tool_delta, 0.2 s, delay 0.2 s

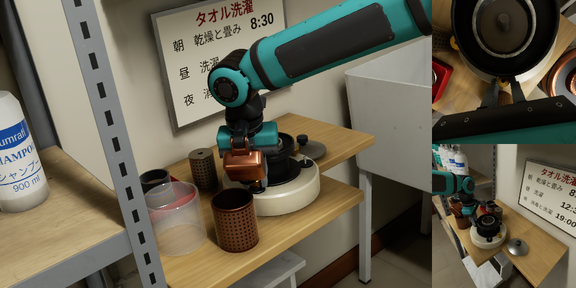R 9 441 803, 3 99 13, 99 0 -17, 25. Camera 518, -6 40 91, 99 16 0

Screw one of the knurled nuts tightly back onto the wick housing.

R503496502485500614488
